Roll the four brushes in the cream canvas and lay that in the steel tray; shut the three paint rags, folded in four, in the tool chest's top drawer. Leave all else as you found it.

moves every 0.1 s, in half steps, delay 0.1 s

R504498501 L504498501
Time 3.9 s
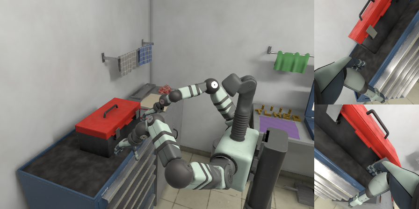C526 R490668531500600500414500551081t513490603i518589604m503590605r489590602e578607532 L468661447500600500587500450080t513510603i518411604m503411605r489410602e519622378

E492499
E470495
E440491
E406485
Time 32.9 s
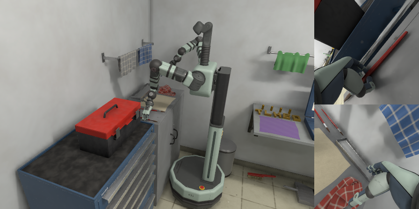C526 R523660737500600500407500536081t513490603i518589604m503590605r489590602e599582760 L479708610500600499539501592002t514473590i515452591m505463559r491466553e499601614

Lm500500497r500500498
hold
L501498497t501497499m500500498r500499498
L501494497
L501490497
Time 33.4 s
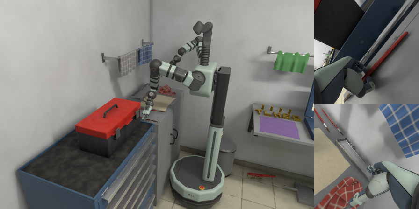C526 R523660737500600500407500535081t513490603i518589604m503590605r489590602e599582760 L479708610500600499539500592002t515473590i515451591m505463555r491466550e499601614

L502484499
L504482499m500499499r500499499
L502480499
L503480501
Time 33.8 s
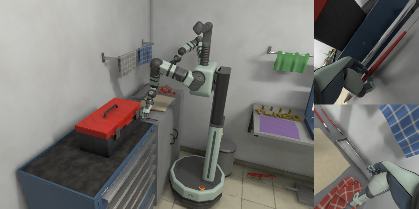C526 R523660737500600500407500535081t513490603i518589604m503590605r489590602e599582760 L479704610500600499539501592003t515473590i515451591m505462554r491465548e500598613

L505480507500504500500
L508476516500510500500
L513472527500516500500
L516472535500520500500
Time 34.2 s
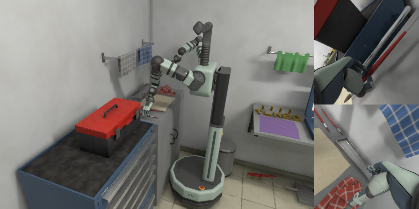C526 R523660737500600500407500536081t513490603i518589604m503590605r489590602e599582760 L480700613500600499543500590003t515473590i515451591m505462554r491464548e502595614

L518474540500522500500e513482516
L519480544500526500500
L521488548502530499500
L520494550502532499500
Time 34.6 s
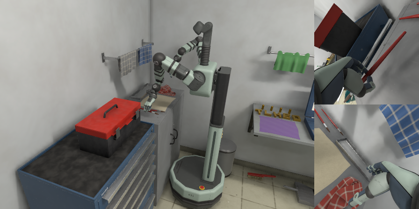C526 R523660737500600500407500535081t513490603i518589604m503590605r489590602e599582760 L484695624500600500561500579003t515473590i515451591m505462554r491464548e506590619

L520498550500532500500
L522500550500532500500
L522500551502534499500
L521500552502534499500
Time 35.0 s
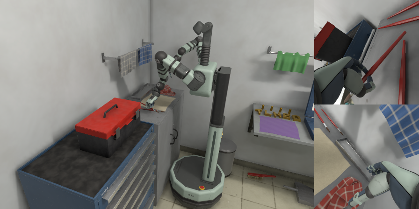C526 R523660737500600500407500536081t513490603i518589604m503590605r489590602e598582760 L488695634500600499577500564003t515473590i515451591m505462554r491464548e508589625

L520500550500532500500
L520500550501532502500
L521500552503534501500
L522500551502534499500
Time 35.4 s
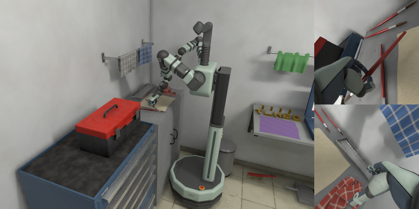C526 R524660737500600500407500535081t513490603i518589604m503590605r489590602e598582760 L492695645500600500590500543003t515473590i515451591m505462554r491464548e512589632

L522500550500532500500
L519500548500532500500
L520500550500534500500e508506516
L520500550500534500500
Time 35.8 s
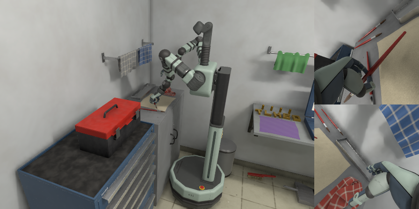C526 R524660737500600500407500536081t513490603i518589604m503590605r489590602e598582760 L497695658500600500599500516003t515473590i515451591m505462554r491464548e516589638

L522500550502532499500
L522500550502532499500
L522498551501534502500
L520500550501532502500
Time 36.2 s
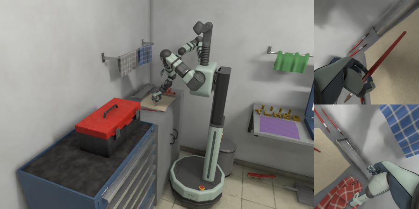C526 R523660737500600500407500536081t513490603i518589604m503590605r489590602e598582760 L500696669500600500600500495003t515473590i515451591m505462554r491464548e517589641

L518504547502530499500e495512504
L519510542502526499500e482524498
L517514536500522500500e482530503
L516520535500518500500e487532510
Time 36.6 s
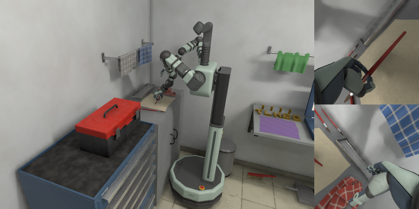C526 R523660737500600500407500535081t513490603i518589604m503590605r489590602e598582759 L505698680500600500596500472003t515473590i515451591m505462554r491464548e516593643

L515524533502514499500e485540510
L513524527502512499500e486538508
L509518518500508500500e494526507
L506510510500506500500e498516505
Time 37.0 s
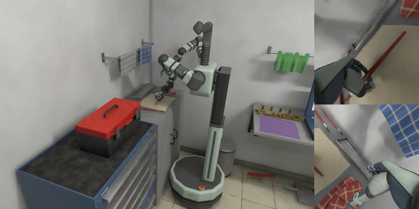C526 R524660737500600500407500535081t513490603i518589604m503590605r489590602e598582760 L507702686500600500593500464003t515473590i515451591m505462554r491464548e514599644

hold
hold
hold
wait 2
L501502497
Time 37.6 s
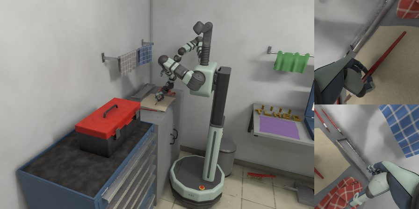C526 R524660737500600500407500535081t513490603i518589604m503590605r489590602e598582760 L507703687500600500592500462003t515473590i515451591m505462554r491464548e514601645

L501506497
L501508497
L501510497e490520497
L501512497e485526495
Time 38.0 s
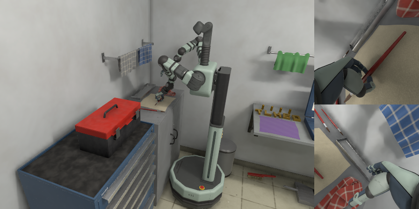C526 R524660737500600500407500535081t513490603i518589604m503590605r489590602e598582760 L507704687500600500592500462003t515473590i515451591m505462554r491464548e514602645

L500512496e488524496
L500510496e493516498
L501506497e499510503
Le498506501
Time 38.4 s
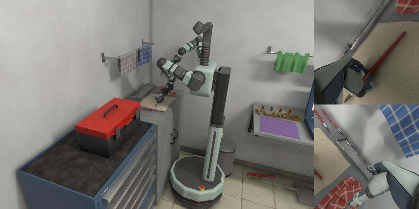C526 R523660737500600500407500536081t513490603i518589604m503590605r489590602e598582760 L507707687500600500592500462003t515473590i515451591m505462554r491464548e511606645

hold
hold
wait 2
L500498496
hold
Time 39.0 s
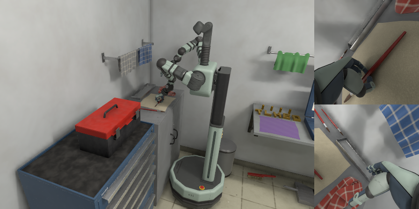C526 R523660737500600500407500535081t513490603i518589604m503590605r489590602e598582760 L507708687500600500592500462003t515473590i515451591m505462554r491464548e511606644

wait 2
Lt500498499i500502499
Lt500501500i500501500
Li500499500
Lt500501500
